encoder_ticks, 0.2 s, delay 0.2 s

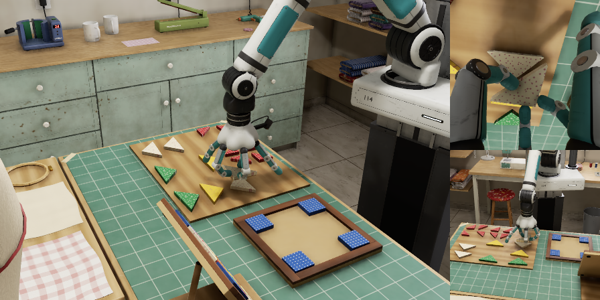R joints 23 37 109 0 34 -51, 521 -200 69, 0 -1 -100, 89 46 0, 38, tips 0 -27 132, 104 -34 137, 16 21 132, -16 22 132, -100 -33 139. Torso joints 767. Base. Camera 1314 585 727, -61 -64 -47, -73 69 1
2314,2464,3293,2043,2433,1473,38,0,-27,132,104,-34,137,16,21,132,-16,22,132,-100,-33,139,767,0,0,2048

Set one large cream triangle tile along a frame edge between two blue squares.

2155,2429,3377,2053,2386,1232,34,0,-24,131,106,-35,135,14,20,131,-15,20,131,-101,-33,139,767,0,0,2048
